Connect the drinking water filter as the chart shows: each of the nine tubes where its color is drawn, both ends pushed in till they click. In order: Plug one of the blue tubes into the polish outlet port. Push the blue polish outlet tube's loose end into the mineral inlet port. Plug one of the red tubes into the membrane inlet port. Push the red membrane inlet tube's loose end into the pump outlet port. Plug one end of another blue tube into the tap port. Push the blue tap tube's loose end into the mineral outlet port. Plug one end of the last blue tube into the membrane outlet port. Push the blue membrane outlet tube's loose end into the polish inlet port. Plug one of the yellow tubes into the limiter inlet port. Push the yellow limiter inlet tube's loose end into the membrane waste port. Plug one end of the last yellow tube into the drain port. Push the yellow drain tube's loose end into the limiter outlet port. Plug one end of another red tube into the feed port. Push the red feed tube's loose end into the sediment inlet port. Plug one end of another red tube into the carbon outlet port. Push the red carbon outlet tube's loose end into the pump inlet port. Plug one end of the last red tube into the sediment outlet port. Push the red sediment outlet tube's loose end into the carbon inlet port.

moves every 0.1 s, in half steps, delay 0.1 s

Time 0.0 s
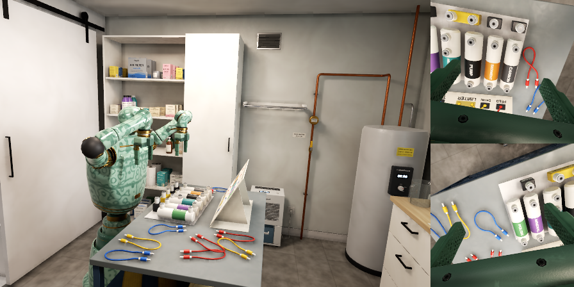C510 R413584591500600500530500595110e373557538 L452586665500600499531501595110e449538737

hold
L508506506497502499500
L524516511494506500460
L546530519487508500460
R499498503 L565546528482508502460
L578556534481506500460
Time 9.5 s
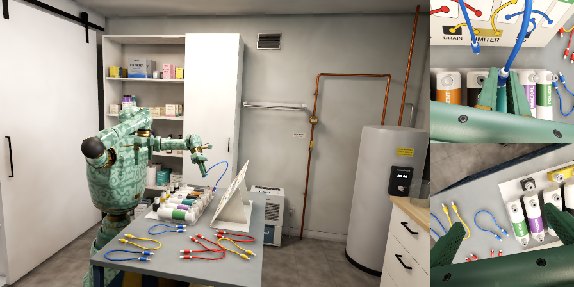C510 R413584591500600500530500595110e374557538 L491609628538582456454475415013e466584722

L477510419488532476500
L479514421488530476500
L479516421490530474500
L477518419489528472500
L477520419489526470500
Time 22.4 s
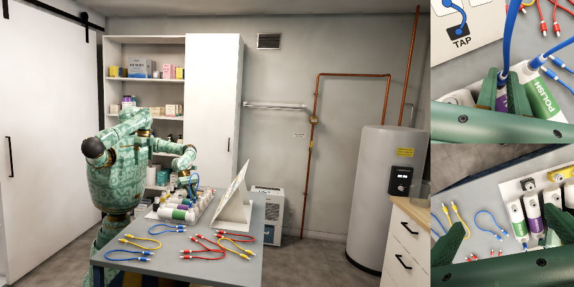C510 R413584591500600501530500595110e373557538 L480632596545569444423499437029e462590698

hold
L499496503
L491486511
L482472522
L475460535497494503500
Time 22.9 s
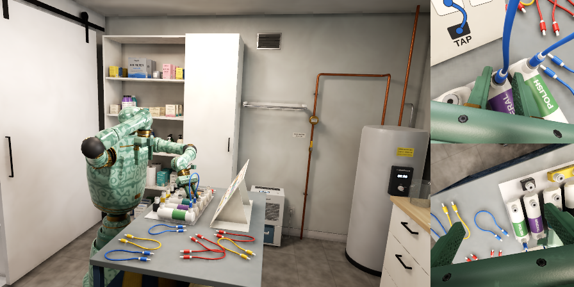C510 R413584591500600501530500595110e373557538 L478629598545569444423499437029e463588700

L474456544494488506500e508466533
L484472543491478511500
L497492537488470514500
L507504536486468515500
L509504535485468513500
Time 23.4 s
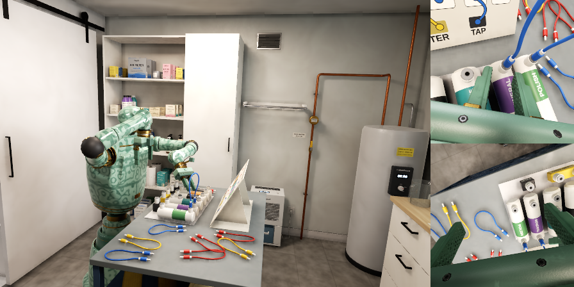C510 R413584591500600501530499595110e373557538 L475623608550569447438485423029e465585708

L509504537485466513500
L509504535485466513500
L511506536485468513500
L511506536483468512500
L514504538483468512500
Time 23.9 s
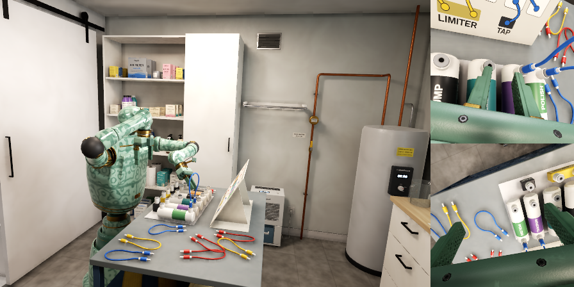C510 R413584591500600501530499595110e373557538 L478625617556568452463469413029e465586713

L511502536483470512500
L511502536483470512500
L511504534483470512500
L511504536483470512500
L511502536482470510500
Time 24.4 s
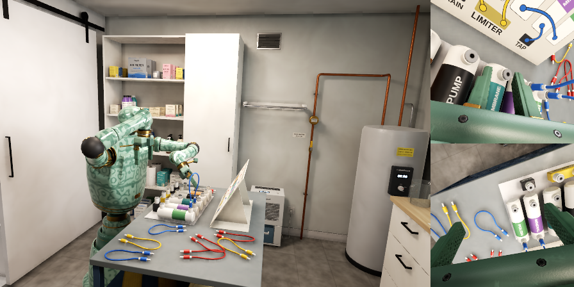C510 R413584591500600501530500595110e373557538 L481626626561567457492451413029e466589719

L511502536480470510500
L511502536481470512500
L511502536481472512500
L511502536480470510500
L509502537480470510500
